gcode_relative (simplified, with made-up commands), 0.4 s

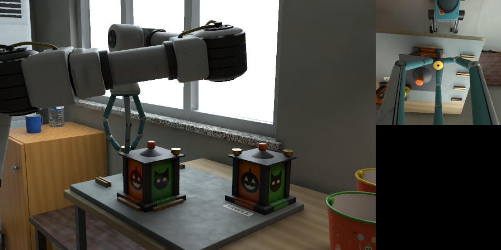R 383 -80 967, -1 0 -100, 49 87 0, 32, tips 0 -23 200, 20 11 199, -19 11 199. Base. Camera -244 -946 1224, 70 70 -18, 71 -71 1

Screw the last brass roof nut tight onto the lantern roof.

G91 G1 X0.6 Y0.1 Z-0.1 A0.0 B-0.2 C-20.9 S22.7
M100 (thumb) 0.0 6.2 0.0
M100 (index) -3.2 -2.0 0.1
M100 (middle) 3.7 -2.1 0.1
